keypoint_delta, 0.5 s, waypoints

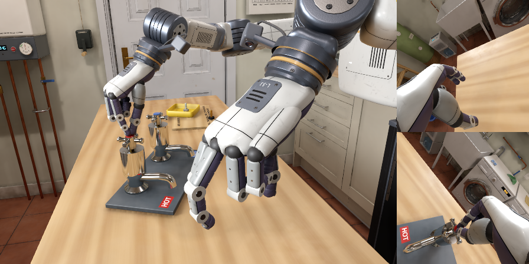R -152 213 604, -1 100 -1, -85 -1 -52, 0, tips 15 42 125, 17 53 125, 6 44 70, -9 40 62, -21 39 56. L 38 194 300, 0 100 0, 86 0 51, 77, tips 15 -1 125, 24 -93 126, 6 -93 125, -10 -41 66, -21 -39 60. Base. Camera 368, -1 35 94, 100 4 0

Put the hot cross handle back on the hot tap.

R498522500503500501503501501t501510497i501493498m500500497r499501498l500501497 L498502498504500504496500499i500499500m500499501l500500500 B500500500
